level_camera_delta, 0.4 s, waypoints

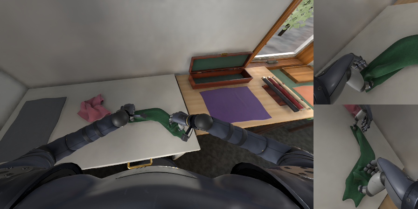R 115 610 242, 0 100 0, -71 0 70, 50, tips 15 14 125, 21 79 125, 4 79 125, -13 78 122, -28 80 110. L -155 609 315, -1 100 5, 7 5 -100, 50, tips 15 -14 124, 21 -78 126, 4 -79 125, -12 -79 122, -28 -78 110. Base. Head 0 57. Camera 1437, 0 84 54, 100 0 0

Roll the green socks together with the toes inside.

R507485493504500504501t500500500i500500500m500501500r500502499l500502500 L494479500500500500501t500500500i500499500m500499500r500500500l501496499
